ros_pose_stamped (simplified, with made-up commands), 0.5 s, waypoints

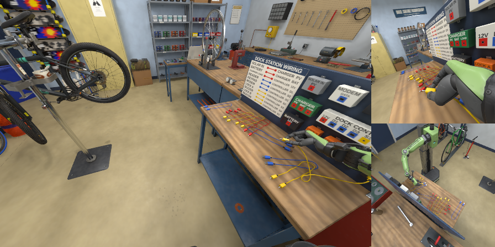R 487 -591 137, 51 59 -63, 83 -52 18, 1, tips 16 36 123, 16 58 124, 6 46 63, -10 44 56. Base. Head -8 39. Camera 135 -13 602, 76 -11 -63, -15 -99 0
pose: {position: {x: 0.4874, y: -0.5912, z: 0.1370}, orientation: {x: -0.769, y: -0.471, z: -0.412, w: 0.133}}
gripper: {position: 0.0010}
thumb: {thumb_x: 0.0158, thumb_y: 0.0356, thumb_z: 0.1229}
index: {index_x: 0.0161, index_y: 0.0577, index_z: 0.1242}
middle: {middle_x: 0.0064, middle_y: 0.0455, middle_z: 0.0627}
ring: {ring_x: -0.0100, ring_y: 0.0438, ring_z: 0.0556}
base: {forward: 0.0000, left: 0.0000, turn_left: 0.000}
head: {pan: -0.148, tilt: 0.688}

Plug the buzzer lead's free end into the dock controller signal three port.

pose: {position: {x: 0.5419, y: -0.6420, z: 0.1614}, orientation: {x: -0.840, y: -0.262, z: -0.476, w: 0.015}}
gripper: {position: 0.0000}
thumb: {thumb_x: 0.0200, thumb_y: 0.0681, thumb_z: 0.1061}
index: {index_x: 0.0230, index_y: 0.0257, index_z: 0.1052}
middle: {middle_x: 0.0064, middle_y: 0.0456, middle_z: 0.0628}
ring: {ring_x: -0.0100, ring_y: 0.0438, ring_z: 0.0557}
base: {forward: 0.0001, left: 0.0000, turn_left: 0.000}
